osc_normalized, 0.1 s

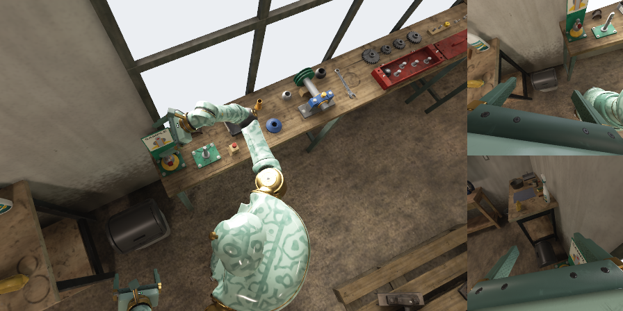R 504 -223 426, 66 54 -52, 64 -77 1, 110. L 375 223 359, 53 -40 -74, -82 -44 -35, 110. Base. Camera 142 48 1355, 9 -32 -94, -93 -38 4

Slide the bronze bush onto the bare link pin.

[0.037, -0.112, -0.071, 0.027, 0.029, -0.044, -1.00, 0.000, 0.000, 0.000, 0.000, 0.000, 0.000, -1.00, 0.000, 0.000, 0.000]
